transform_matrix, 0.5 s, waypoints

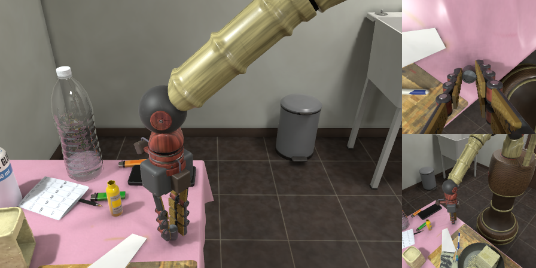R 510 509 38, 0 0 -100, 2 -100 0, 21. Camera 73 832 595, 62 -58 -52, -69 -72 -1
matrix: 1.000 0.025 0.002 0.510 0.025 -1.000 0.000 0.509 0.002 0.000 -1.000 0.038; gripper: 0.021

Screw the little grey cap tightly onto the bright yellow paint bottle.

matrix: 0.999 -0.038 0.000 0.591 -0.038 -0.999 0.000 0.538 0.000 0.000 -1.000 0.146; gripper: 0.000
